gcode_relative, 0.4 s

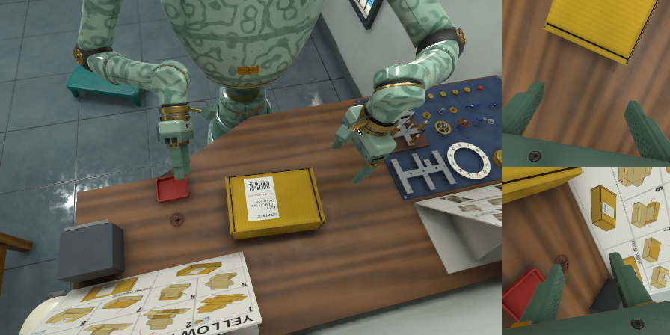R 407 -187 140, 81 0 -59, 58 -14 80, 50. L 442 193 185, 13 -13 -98, -98 -19 -11, 88. Base. Camera 709 -75 757, -43 7 -90, 12 99 2

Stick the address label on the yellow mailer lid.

M2
